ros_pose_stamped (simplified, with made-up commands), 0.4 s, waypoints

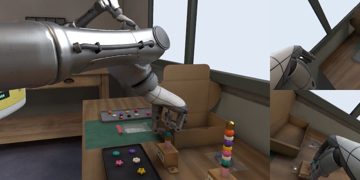R 656 -194 87, 0 12 -99, 100 0 0, 1, tips 18 39 123, 19 64 124, 7 48 68, -11 46 60. L 547 460 337, -1 0 -100, -100 0 1, 104, tips 9 10 133, 25 -112 135, 6 -113 135, -11 -113 131. Camera 559 -678 323, 2 97 -23, 100 -2 0
right_pose: {position: {x: 0.6562, y: -0.1937, z: 0.0873}, orientation: {x: -0.705, y: -0.707, z: -0.044, w: 0.041}}
right_gripper: {position: 0.0010}
right_thumb: {thumb_x: 0.0176, thumb_y: 0.0387, thumb_z: 0.1229}
right_index: {index_x: 0.0186, index_y: 0.0640, index_z: 0.1239}
right_middle: {middle_x: 0.0069, middle_y: 0.0478, middle_z: 0.0676}
right_ring: {ring_x: -0.0112, ring_y: 0.0465, ring_z: 0.0601}
left_pose: {position: {x: 0.5473, y: 0.4598, z: 0.3374}, orientation: {x: 0.707, y: -0.707, z: -0.001, w: 0.002}}
left_gripper: {position: 0.1037}
left_thumb: {thumb_x: 0.0088, thumb_y: 0.0100, thumb_z: 0.1331}
left_index: {index_x: 0.0249, index_y: -0.1124, index_z: 0.1349}
left_middle: {middle_x: 0.0065, middle_y: -0.1126, middle_z: 0.1353}
left_ring: {ring_x: -0.0113, ring_y: -0.1132, ring_z: 0.1313}

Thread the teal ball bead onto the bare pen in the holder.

right_pose: {position: {x: 0.6562, y: -0.1937, z: 0.0833}, orientation: {x: -0.705, y: -0.707, z: -0.044, w: 0.041}}
right_gripper: {position: 0.0019}
right_thumb: {thumb_x: 0.0177, thumb_y: 0.0377, thumb_z: 0.1229}
right_index: {index_x: 0.0186, index_y: 0.0650, index_z: 0.1240}
right_middle: {middle_x: 0.0069, middle_y: 0.0478, middle_z: 0.0675}
right_ring: {ring_x: -0.0112, ring_y: 0.0457, ring_z: 0.0605}
left_pose: {position: {x: 0.5470, y: 0.4595, z: 0.3367}, orientation: {x: 0.707, y: -0.707, z: -0.001, w: 0.002}}
